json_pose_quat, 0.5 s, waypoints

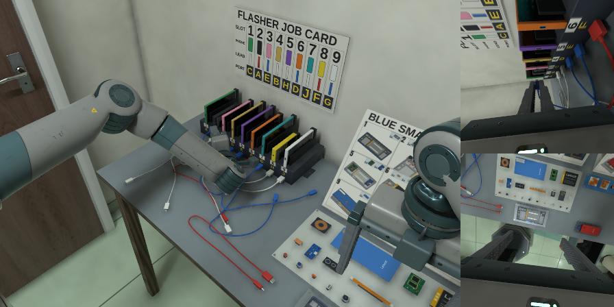R 490 -326 287, 0 0 -100, 0 -100 0, 128. L 812 309 100, 62 77 -13, -3 -14 -99, 12. Base. Camera 156 -312 756, 59 50 -64, 64 -77 -1
{"right": {"position": [0.490, -0.326, 0.287], "rotation": [0.001, -1.000, 0.000, 0.001], "gripper": 0.128}, "left": {"position": [0.812, 0.309, 0.100], "rotation": [0.616, -0.715, 0.225, -0.241], "gripper": 0.012}, "base": [0.000, 0.000, 0.000]}

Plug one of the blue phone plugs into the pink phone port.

{"right": {"position": [0.490, -0.325, 0.287]}, "left": {"position": [0.832, 0.309, 0.092], "rotation": [0.650, -0.653, 0.274, -0.276], "gripper": 0.000}}
